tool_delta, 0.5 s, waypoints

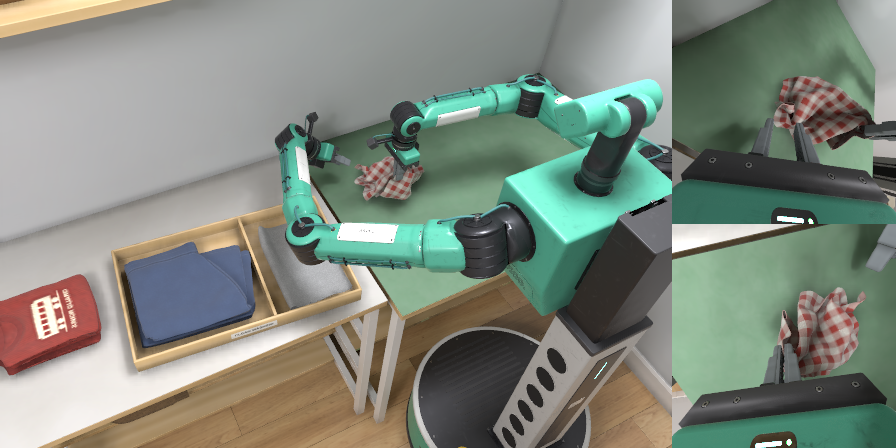R 211 1253 1244, 0 100 1, -45 -1 89, 3. L 51 1296 1338, 70 65 28, 67 -47 -58, 30. Base. Camera 2166, 2 76 64, 100 -3 0

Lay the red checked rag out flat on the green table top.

R500500500500500500499 L505497511504501549497 B500500500
